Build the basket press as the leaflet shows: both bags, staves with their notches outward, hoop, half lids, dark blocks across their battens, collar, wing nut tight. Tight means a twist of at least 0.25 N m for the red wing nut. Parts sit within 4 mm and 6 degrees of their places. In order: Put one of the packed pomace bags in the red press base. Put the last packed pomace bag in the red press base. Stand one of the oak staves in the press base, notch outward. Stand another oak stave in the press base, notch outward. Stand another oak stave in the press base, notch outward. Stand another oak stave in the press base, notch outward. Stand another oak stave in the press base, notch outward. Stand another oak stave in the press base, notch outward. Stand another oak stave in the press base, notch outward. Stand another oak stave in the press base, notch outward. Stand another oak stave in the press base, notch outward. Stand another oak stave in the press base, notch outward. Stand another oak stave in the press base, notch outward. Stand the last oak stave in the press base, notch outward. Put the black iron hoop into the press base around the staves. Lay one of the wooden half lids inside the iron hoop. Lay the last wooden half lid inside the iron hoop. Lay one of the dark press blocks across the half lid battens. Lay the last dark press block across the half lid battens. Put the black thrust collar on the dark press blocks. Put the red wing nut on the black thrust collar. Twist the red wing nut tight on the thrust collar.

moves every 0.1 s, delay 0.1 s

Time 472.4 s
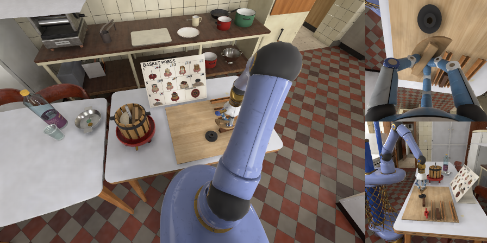C554 R560669378500600500510500599011t500478646i506507644m493507643e550548325 E487554

R444480500500515501500i493491494m506493495
R444480500499515501500
R444480500499515501500
R444480500499515501500
R444481500499515501500
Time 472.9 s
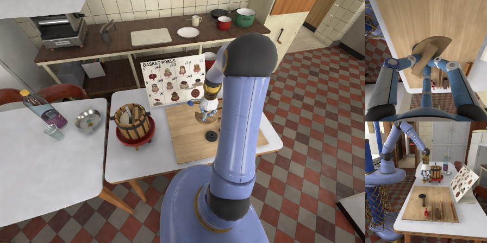C554 R529658378499600500539500592011t500478646i506507643m493507643e532541319 E487554

R444481500500515501500
R444480500500515501500
R444480500499514501500
R444481500499514501500
R444481500500515501500
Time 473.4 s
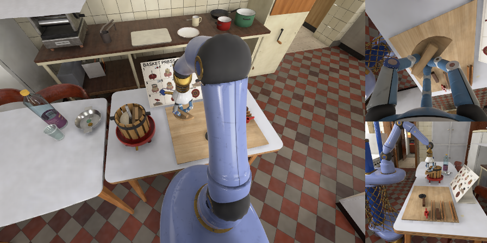C554 R497647378498600499563502577011t500478646i506507643m493507643e519539314 E487554

R445480500500515501500e482504499
R445480500499515501500e482507502
R444481500499515501500i494490494m505492496
R443481500500515500500
R444481500500515500500
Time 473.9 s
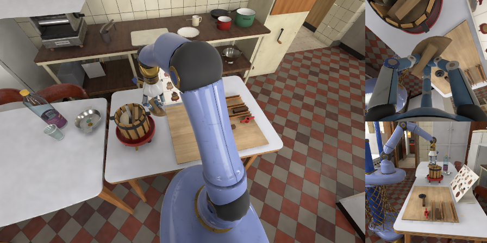C554 R466636378498600499583502556011t500478646i506507643m493507643e507542314 E487554

R444483500500515501500
R443488500500515501500
R443494500500515501500
R445498500499515501500
R450503500499513501500
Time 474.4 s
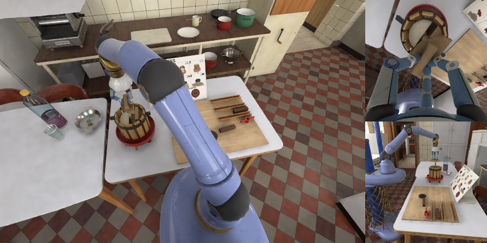C554 R434629378498600499596503529011t500478646i506507643m493507643e490553317 E487554

R466513500500509501500
R483523501501505501500
R500525502
R510523502500501501500t500514494i495490495
R509517501
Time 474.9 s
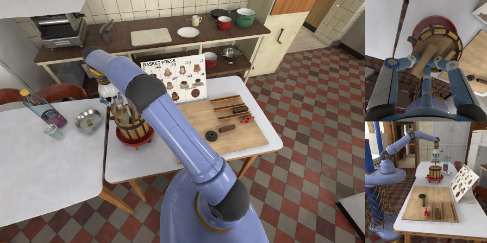C554 R423639378497600499598503517011t500478646i506507643m493507643e480565320 E487554

R503511500
R500507500
R500503500
R501501500
hold
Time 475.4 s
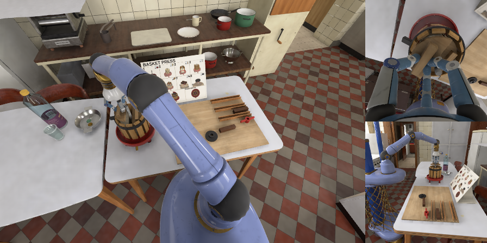C554 R424644378497600499598504517011t500478646i506507643m493507643e480565321 E487554

hold
R501502500500499501500
R502505501499499502500
R503505501498500502500
R503505501498500502500i496489495m504492496
R502505500
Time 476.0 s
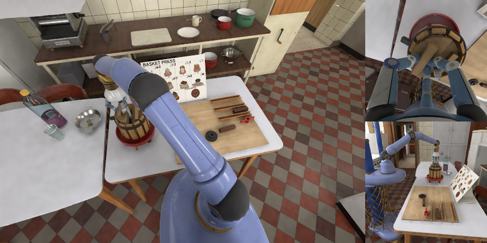C554 R425646378494600497598506518011t500478646i506507643m493507643e481564322 E487554

R501506499
R500509499
R500511500
R500512500
R500513500
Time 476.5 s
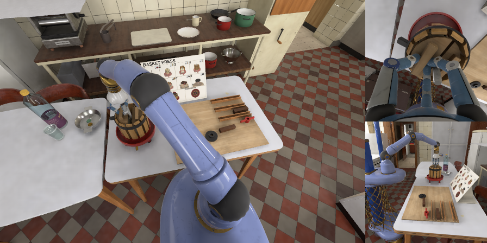C554 R425651378493600496598507518011t500478646i506507643m493507643e481566323 E487554

R500513500
R500511499
R500506499
R500502500
Rt500515493m503492497
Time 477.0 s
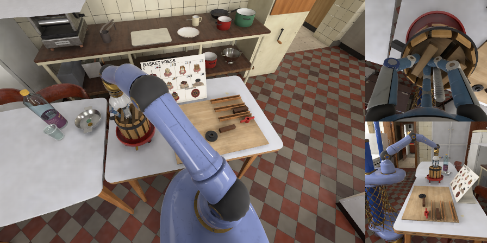C554 R425657378493600496598507518011t500478646i506507643m493507643e480568324 E487554

hold
Rt500511495i497492497m503495498
Rt500504498i499497499m501498499
Rt500499500i501500500m499500500
Rt500499500i501501500m499501500
Rt500498500i502501500m498501500
Rt500498500i503501500m498501500
Rt500498500i503501500m497501500
hold
Rt500501500m499500500
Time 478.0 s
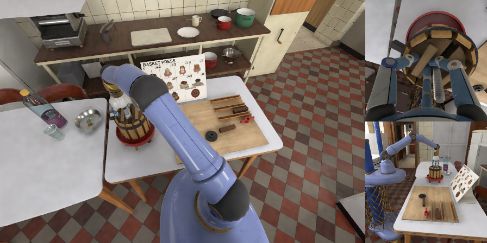C554 R425657378493600497598507518019t500474647i509509643m490508643e480568324 E487554

Rt500502500i507503502m495502502
Rt500503500i509503502m493503503
Ri508503502m492503503
Rt500501500i508502502
Ri506502502
R501498500i506502502m496501501
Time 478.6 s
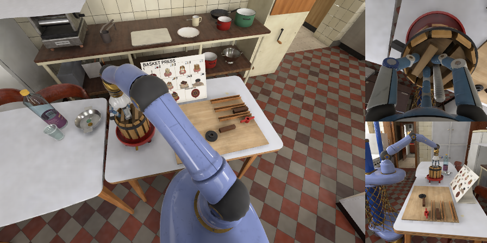C554 R425657378493600497598507518027t500476647i517511645m483511645e480568324 E487554

R501486500i506502502
R500471500i504501502m499500501
R500455500i499500500m501500500
R501445501m501500500
R508448501i498499499m500501500
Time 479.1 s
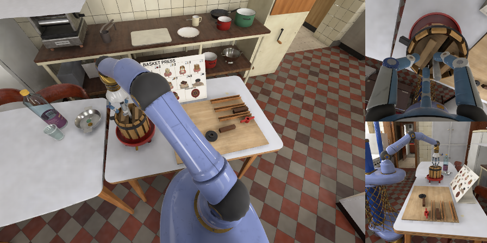C554 R425644378493600497598507518033t500476647i523513647m480512647e482563322 E487554

R517457501499501499500t500497500i501501500m497502500
R529478501498502498500t500492500i507504500m492504500
R540499501497503498500t500486500i512506500m488507500
R549513501496504498500t500484500i515508500m485508500
R555520501496504498500t500483500i516509500m484509500
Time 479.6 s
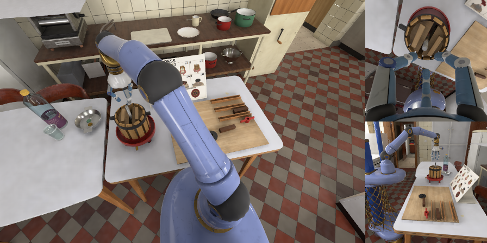C554 R438628379495600495599506515046t500468647i527516647m474515646e490554319 E487554

R557523501497504497500t500483500i516509500m483509500
R556523501497504497500t500482500i516510500m483509500
R557524501496504497500t500482500i516510500m484509500
R557524501496504497500t500483500i516510500m484509500e520496507
R556523501497504497500t500485500i515508500m485509500
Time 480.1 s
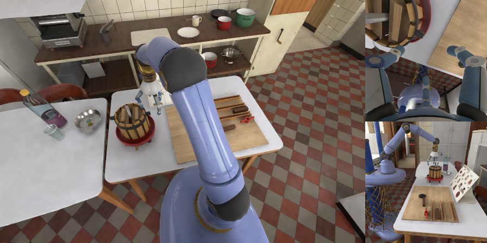C554 R469641379498599488600503507102t500440647i551529647m449529647e502547319 E487554

R556523501497504497500
R557524501497504497500t500494499
R557524501497504497500
R556523501497504497500t500499500
R556523501497504496500
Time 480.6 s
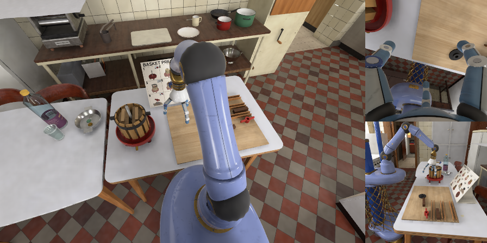C554 R501654379501598482600499498135t500425646i566538647m434538647e512548324 E487554

R557524501497504496500
R557524501497504497500
R556523500497505497500
R556524500498505496500
R556524501498504496500
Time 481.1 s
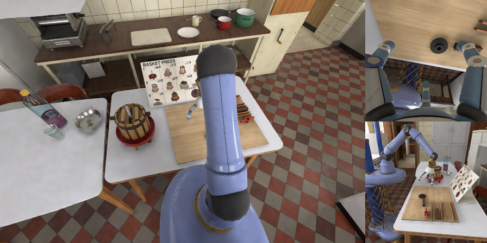C554 R532667380505597476599493490136t500424647i566538647m434538647e521554334 E487554

R556524501497503497500
R556524501498504497500
R554523501498504496500e526523515
R546519500498503497500
R534515500499502498500
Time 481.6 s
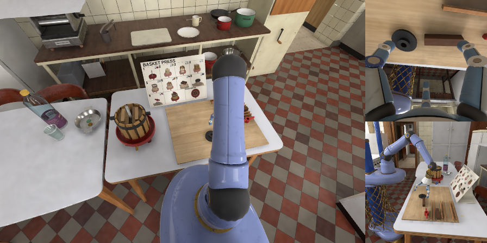C554 R564681380509595470598486483136t500424647i566538647m434538647e535567344 E487554

R519511499500501498500
R506509498
R501506498
R500503498
R500501499
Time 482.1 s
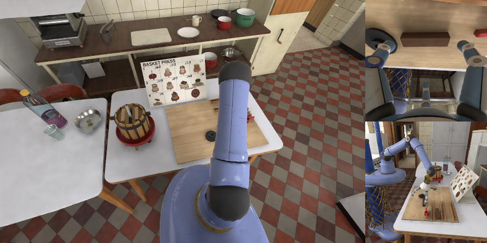C554 R573687379510594469597484481136t500424647i566538647m434538647e540573347 E487554

R500501500
hold
hold
hold
R499507498
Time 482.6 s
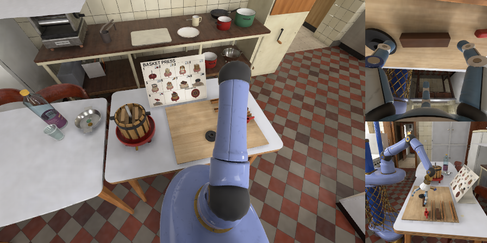C554 R573688379510594469597484481136t500424647i566538647m434538647e540573347 E487554

R499514496500499500500
R500516495
R501515495
R501509497
hold
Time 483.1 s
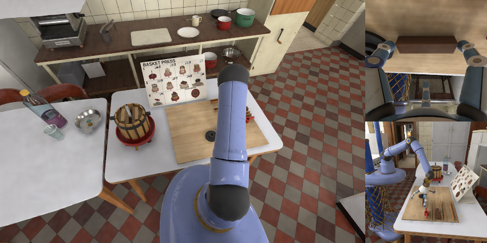C554 R573695377510594469597484482136t500424647i566538647m434538647e540576349 E487554

hold
Rt500503500i498499500m502499500
Rt500509500i494497500m507496500
Rt500512500i491495500m510494500
Ri491495500m509495500
Rt500501500i502501499m509495499
Rt500493500m509495500
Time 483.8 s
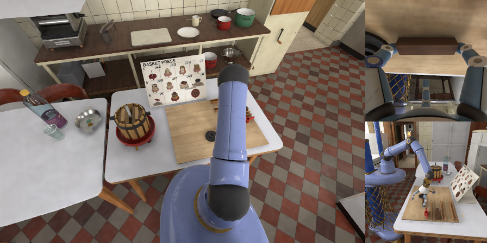C554 R574695377510594469597484482118t500434647i559535647m443533647e540576349 E487554

Rm510495500
Rt500505500i490494501m505497500
Rt500515501i481489502m510494500
Rt500520501i476486501m515491499
Ri480485500
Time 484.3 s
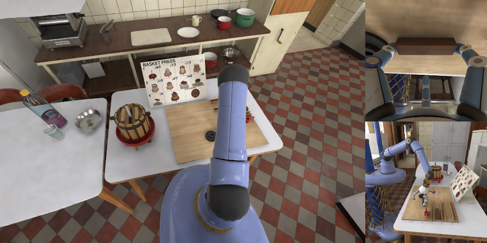C554 R574695377510594469597484482108t500433647i556535647m455526647e540576349 E487554

Rt500519500i482481499m510494498
Ri485478499m505497499
Ri486477499
hold
R500497500
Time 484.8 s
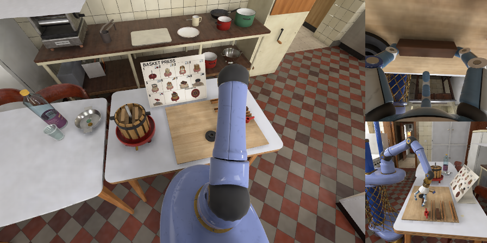C554 R574695377510594469597484482093t500435647i552538647m470517645e540576349 E487554

R500485500
R498473500500498501500i484475499
R487465499501492503500
R474463499502485505500
R460467499503477508500
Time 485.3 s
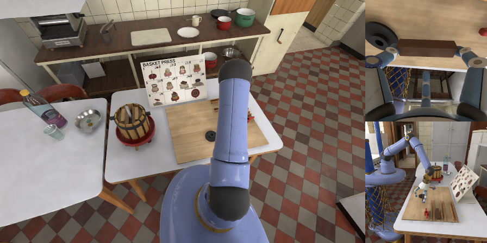C554 R571685377510595471598486488093t500435646i553537646m470517645e538568344 E487554

R450473499503471510500
R445476499503468509500i484475499
R443478499504467509500
R443478499505466509500
R445478499505466507500
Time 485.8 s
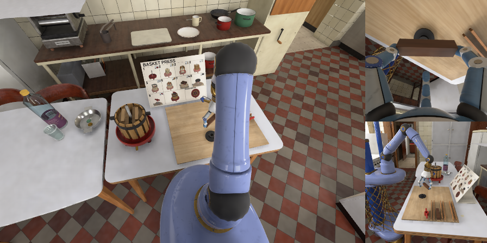C554 R544670377508598483591500541094t500435646i554537646m470517645e531551331 E487554

R444478499505466506500
R444478499505467506500
R445478498505467505500t499517500i484475499
R445478498505466503500
R444479498506466502500
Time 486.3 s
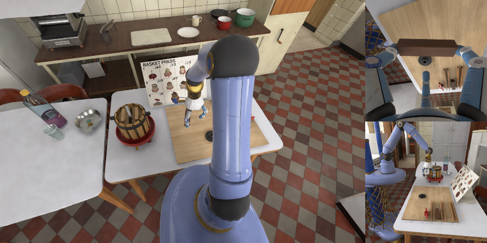C554 R513657376504600497546501589094t500435646i555536646m470517645e524541319 E487554

R444479499507466502500
R444478499507466501500
R445478499507467500500
R445479498507467498500e491500496
R445479498507467497500
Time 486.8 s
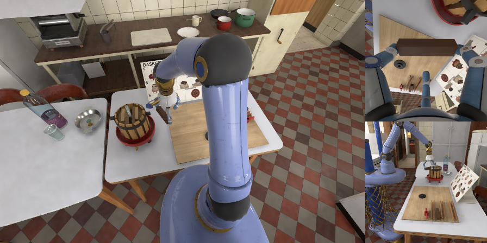C554 R482645376500599511482489598094t500435646i556535646m470517645e518538312 E487554

R445479498508467497500
R445480498508467496500
R449486499508469495500
R453493499507472495500
R455501499507474495500
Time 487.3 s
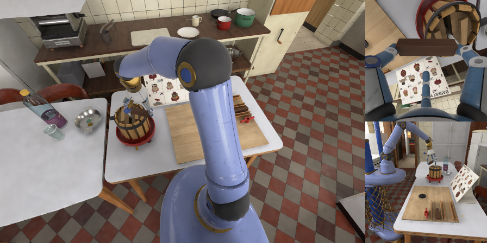C554 R451635376497597525426481565094t500435646i556535646m470517645e509541313 E487554

R458507500507476495500
R470512505505483497500
R484515510503491499500
R494514508502497500500
R499511503
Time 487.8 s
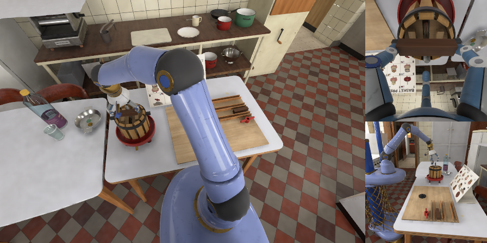C554 R433639378495595532407484532094t500435646i556535646m470517645e499548318 E487554

R501507500500500500500
R501503500
R500501500
R500501500
hold
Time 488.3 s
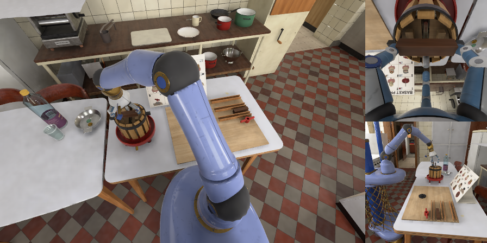C554 R432642379495594533406484531094t500435646i556535646m470517645e498549319 E487554

hold
hold
R500502503
R500505507499500500500
R500507507
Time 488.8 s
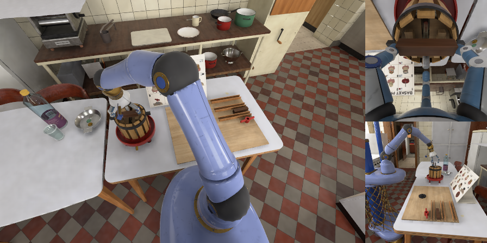C554 R432643380495594533406484531094t500435646i556535646m470517645e497550320 E487554

R501507503
R500506501
R500506501
R501506501
R501505500
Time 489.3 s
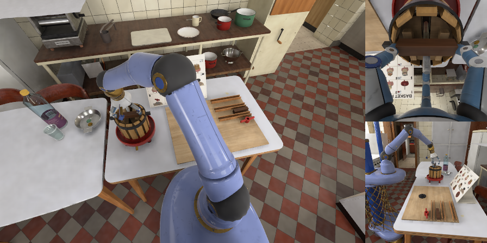C554 R432647381495595532406484531094t500435646i556535646m470517645e497552322 E487554

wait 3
Rt500509501i490490501
Rt500499500i500500501
Ri501500500m499501500
Rt500498500i502500500m498501500
Rt500498500i502500500m497502500
Rt500498500i502500500m497502500
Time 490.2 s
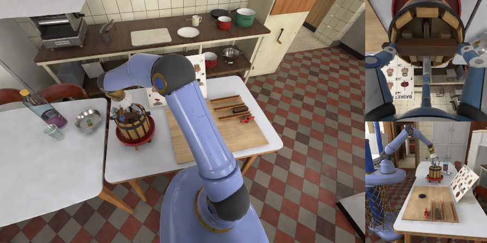C554 R432648381495595532406484531099t500433646i558537646m469518645e496553322 E487554

R500500500t500495500i507502500m488507501
Rt500491500i511504500m479512501
R500500500i512504499m473516501
Ri506502500m478512500
Rt500501501i500499501
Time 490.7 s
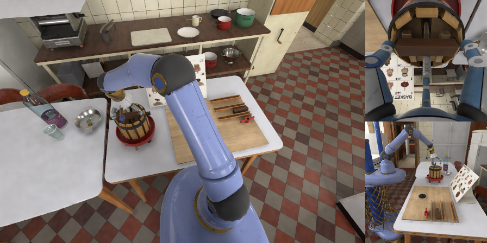C554 R432648381495595532406484531133t500423646i571542646m445532647e496553322 E487554

Rt500503501i497498501
Ri496497501m498501500
Rt500502500i496498500
Ri497498500
Ri497498500
hold
Ri498499500
hold
R500492500
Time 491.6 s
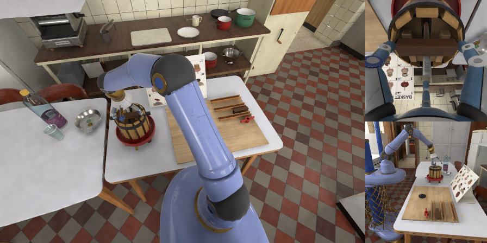C554 R432648381495595532406484531131t500426647i564537647m436537647e496553322 E487554

R501477500
R508466502500502500500t500498500i502501500m499501500
R519463505499506502500
R533470510499511504500m499501500
R549484514499516505500
